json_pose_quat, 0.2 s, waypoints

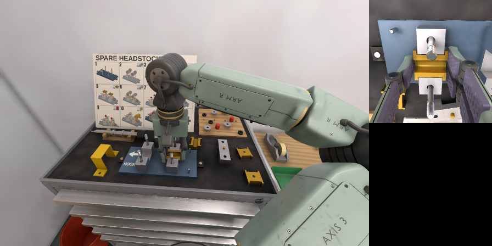R 528 58 1008, 0 0 -100, 0 100 0, 43. Base. Camera 242 6 1348, 79 5 -61, 7 -100 0
{"arm": {"position": [0.528, 0.058, 1.008], "rotation": [0.001, -0.002, 1.000, -0.001], "gripper": 0.043}, "base": [0.000, 0.000, 0.000]}

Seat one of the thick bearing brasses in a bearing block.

{"arm": {"gripper": 0.056}}
